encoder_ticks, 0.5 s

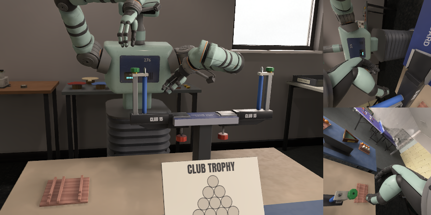R joints 141 50 -96 93 136 -116 136, 504 -85 480, 0 1 -100, 85 -53 0, 43, tips 12 12 104, 18 67 105, 4 67 105. L joints 87 47 -59 78 -81 119 2, 471 57 313, 0 -67 -75, 100 -1 0, 47, tips 13 -9 105, 17 -69 106, 4 -69 105. Torso joints 218. Base. Camera 1562 -181 498, -96 19 -22, 19 98 2
3658,2618,959,3105,3600,723,3600,43,12,12,104,18,67,105,4,67,105,3041,2579,1382,2934,1132,3399,2066,47,13,-9,105,17,-69,106,4,-69,105,218,0,0,2048

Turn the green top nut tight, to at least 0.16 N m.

done
